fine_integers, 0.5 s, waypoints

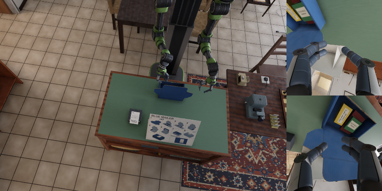R 510 -112 233, 26 27 -93, -60 80 7, 34, tips 0 -25 145, 12 26 146, -12 26 146. L 533 259 206, 44 -39 -81, 34 91 -25, 36, tips 0 27 146, 12 -26 147, -12 -25 146. Base. Camera 1424 -253 1797, -43 -1 -90, -13 99 5
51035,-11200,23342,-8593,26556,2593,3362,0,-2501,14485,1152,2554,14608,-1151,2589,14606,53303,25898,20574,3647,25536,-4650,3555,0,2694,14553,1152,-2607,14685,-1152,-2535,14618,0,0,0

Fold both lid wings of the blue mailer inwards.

54873,-18918,23107,-14913,21797,2232,3593,0,-2704,14501,1152,2614,14693,-1151,2599,14640,54278,21806,22225,11744,23078,-2964,3554,0,2730,14519,1151,-2634,14715,-1151,-2569,14626,-7,-2,1
